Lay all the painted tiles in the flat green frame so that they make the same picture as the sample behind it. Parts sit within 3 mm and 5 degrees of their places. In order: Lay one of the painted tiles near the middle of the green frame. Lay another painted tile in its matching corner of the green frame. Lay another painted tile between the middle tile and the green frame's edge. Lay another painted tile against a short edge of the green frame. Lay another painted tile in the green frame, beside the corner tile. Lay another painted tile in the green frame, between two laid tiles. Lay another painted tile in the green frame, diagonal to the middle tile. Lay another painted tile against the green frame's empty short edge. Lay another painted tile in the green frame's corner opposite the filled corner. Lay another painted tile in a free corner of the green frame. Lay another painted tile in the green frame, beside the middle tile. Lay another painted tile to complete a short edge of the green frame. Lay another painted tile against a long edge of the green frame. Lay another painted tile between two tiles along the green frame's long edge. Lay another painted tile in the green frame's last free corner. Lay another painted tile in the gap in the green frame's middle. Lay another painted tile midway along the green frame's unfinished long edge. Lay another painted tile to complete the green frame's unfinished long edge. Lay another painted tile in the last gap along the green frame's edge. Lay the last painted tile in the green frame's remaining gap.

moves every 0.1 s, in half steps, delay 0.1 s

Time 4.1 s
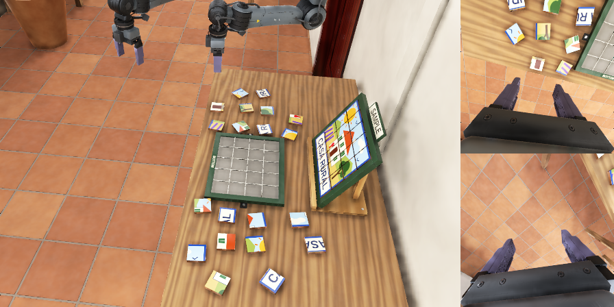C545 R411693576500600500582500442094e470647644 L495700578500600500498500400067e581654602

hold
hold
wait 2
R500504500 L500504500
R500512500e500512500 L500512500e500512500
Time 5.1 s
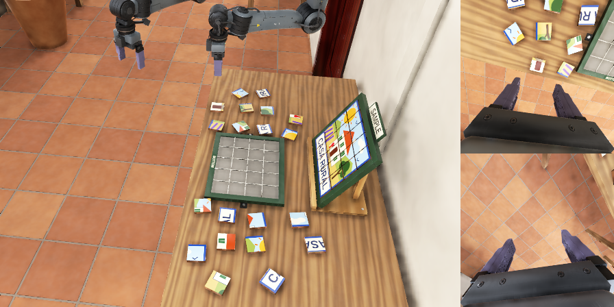C545 R411701576500600500582500442094e471655644 L495707579500600500498500400067e582662601

R500544500e500540500 L500542500e502540499
R500540500e500540500 L500538500e500540500
R500538500e500540500 L500538500e500540500
R500538500e500540500 L500540500e500540500
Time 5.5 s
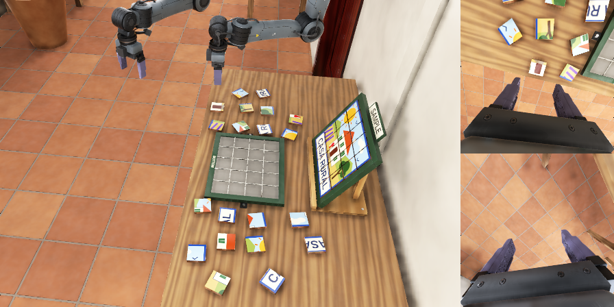C545 R411711576500600500582500442094e471664644 L495717579500600500498500400067e582671601

R500538500e500540500 L500540500e500540500
R500540500e500540500 L500540500e500540500
R500542500e500540500 L500540500e500540500
R500540500e500540500 L500538500e501540502
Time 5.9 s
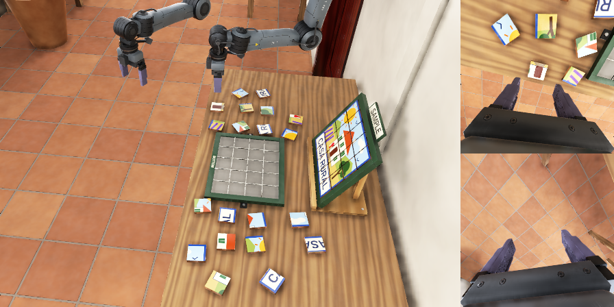C545 R411720576500600500582500442094e471673644 L495726579500600500498500400067e582680601

R500538500e500540500 L500538500e499540503
R500534500e500540500 L500536500e499540503
R500528500e499540498 L500528500e499540503
R500516500e499526498 L500516500e499526503
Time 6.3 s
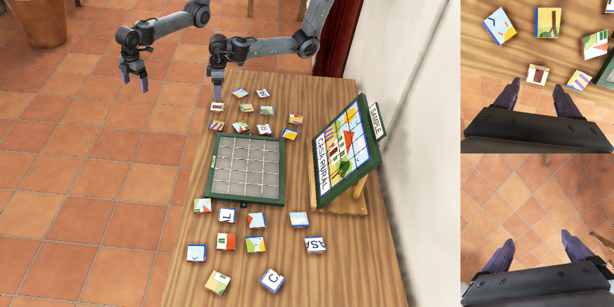C545 R412728576500600500582500442094e471682644 L496735579501600500498500400067e581689602

hold
hold
hold
hold
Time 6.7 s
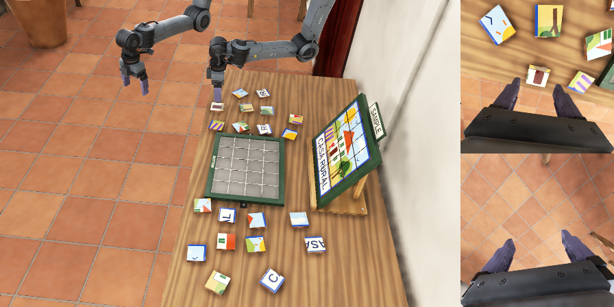C545 R412729576500600500582500442094e471683644 L495736579500600500498500400067e581690602

L500500500
L500516500500502500500
L497546499500508500500
L497562497500510500500
L499560498500506500500
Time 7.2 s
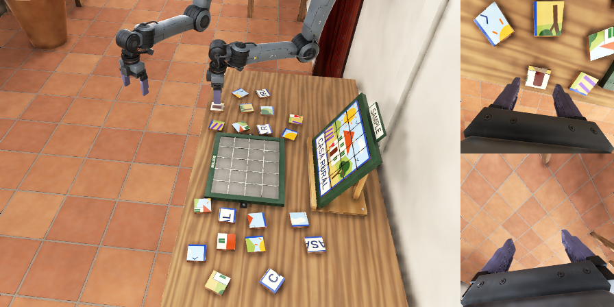C545 R412729576500600500582500442094e471683644 L495741578501600500495500400067e582690600

L500546500
L500526500
L500512500
hold
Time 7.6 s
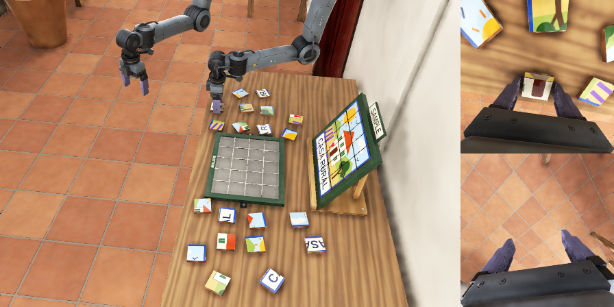C545 R412729576500600500582500442094e471683644 L495751578501600500493500400067e582690597

hold
L500500500500502500460
L500500500500502500460
L500500500500500500460
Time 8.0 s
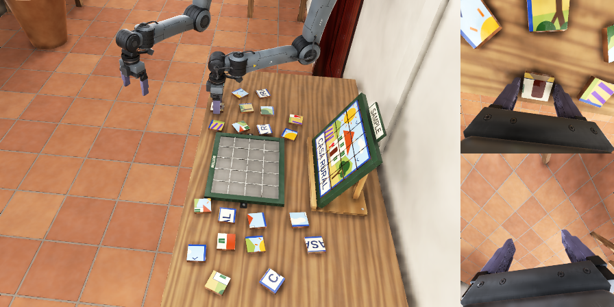C545 R412729576500600500582500442094e471683644 L495751578501600500492500400067e582690597

L500500500500500500460
L500500500500500500490
L500500500500500500490
L500498500500500500490
L500486500
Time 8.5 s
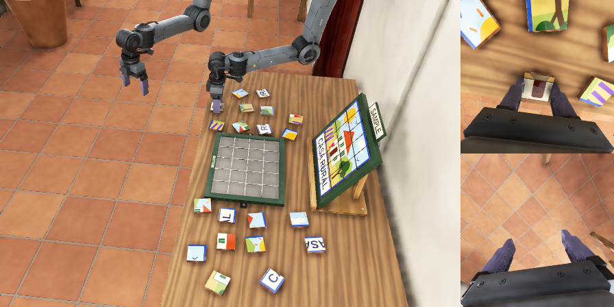C545 R412729576500600500582500442094e471683644 L495751578501600500492500400054e582690597

L500476500
L498482501
hold
hold
